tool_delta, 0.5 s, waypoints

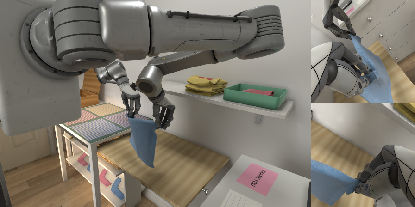R 27 306 706, -9 100 4, 69 3 72, 0, tips 17 42 135, 26 55 136, 10 56 137, -11 51 132. L -118 305 846, 4 100 4, -75 0 66, 0, tips 19 -50 131, 28 -62 136, 6 -60 135, -11 -54 131. Base. Camera 1299, 1 29 96, 100 -2 0

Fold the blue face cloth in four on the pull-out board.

R500500500t506543477i492474487m496485492r500500500 L500500500500500500501t503472484i492523489m499512494r500500500 B500500500
